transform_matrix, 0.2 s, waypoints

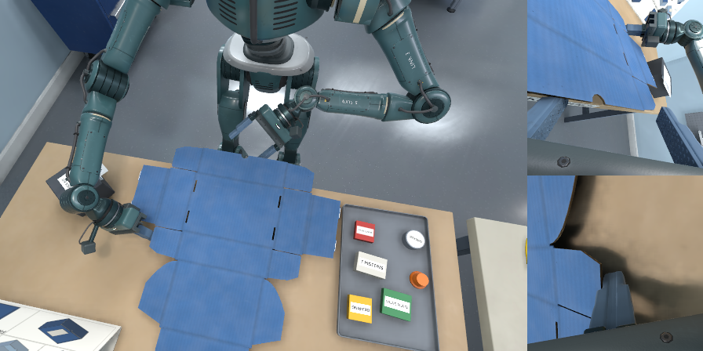R 598 -201 21, 14 58 -80, 9 -82 -57, 0. L 327 5 114, 62 -67 -40, -26 -66 71, 96. Base. Camera 688 119 757, -41 -7 -91, -18 98 1
right matrix: 0.986 0.086 0.145 0.598 -0.014 -0.816 0.578 -0.201 0.168 -0.571 -0.803 0.021; gripper: 0.000
left matrix: 0.740 -0.255 0.623 0.327 0.338 -0.659 -0.672 0.005 0.582 0.708 -0.401 0.114; gripper: 0.096
base: 0.000 0.000 0.000

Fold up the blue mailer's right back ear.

right matrix: 0.985 0.087 0.148 0.598 -0.012 -0.823 0.568 -0.199 0.171 -0.561 -0.810 0.021; gripper: 0.001
left matrix: 0.740 -0.255 0.622 0.317 0.339 -0.658 -0.672 0.003 0.581 0.708 -0.401 0.074
